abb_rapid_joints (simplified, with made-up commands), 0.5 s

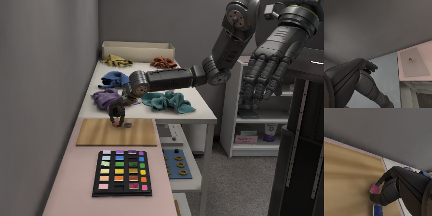R joints -30 32 34 95 9 -64 61, 254 -617 23, 0 0 -100, 22 -98 0, 12, tips 13 22 105, 13 57 105, 6 37 60, -8 34 54, -18 33 49. L joints 133 40 -126 129 73 -63 91, 464 122 360, 0 0 -100, -100 0 0, 81, tips 13 10 103, 18 -89 104, 3 -90 105, -11 -90 102, -24 -88 86. Torso joints 798. Base. Camera 967 425 519, -64 -70 -32, -75 66 5
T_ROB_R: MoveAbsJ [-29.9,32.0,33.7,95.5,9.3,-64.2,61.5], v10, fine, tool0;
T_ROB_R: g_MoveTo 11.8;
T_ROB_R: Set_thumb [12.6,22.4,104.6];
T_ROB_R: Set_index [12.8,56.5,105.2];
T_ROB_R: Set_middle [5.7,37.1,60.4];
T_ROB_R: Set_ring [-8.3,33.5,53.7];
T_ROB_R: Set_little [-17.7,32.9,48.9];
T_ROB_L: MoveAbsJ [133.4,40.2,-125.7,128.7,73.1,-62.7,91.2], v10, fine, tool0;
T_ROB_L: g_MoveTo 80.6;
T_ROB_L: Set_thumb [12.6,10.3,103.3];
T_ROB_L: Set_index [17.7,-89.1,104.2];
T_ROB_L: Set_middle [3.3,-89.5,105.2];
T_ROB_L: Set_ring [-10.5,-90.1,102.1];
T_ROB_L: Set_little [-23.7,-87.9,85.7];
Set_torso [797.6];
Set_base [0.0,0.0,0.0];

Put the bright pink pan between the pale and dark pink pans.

T_ROB_R: MoveAbsJ [-32.9,33.3,34.1,100.8,12.9,-64.1,57.3], v50, fine, tool0;
T_ROB_R: g_MoveTo 0.0;
T_ROB_R: Set_thumb [13.4,31.7,102.4];
T_ROB_R: Set_index [14.2,47.4,102.9];
T_ROB_R: Set_middle [5.7,37.1,55.5];
T_ROB_R: Set_ring [-8.3,33.5,51.1];
T_ROB_R: Set_little [-17.5,33.0,45.5];
Set_base [-0.1,0.1,0.0];
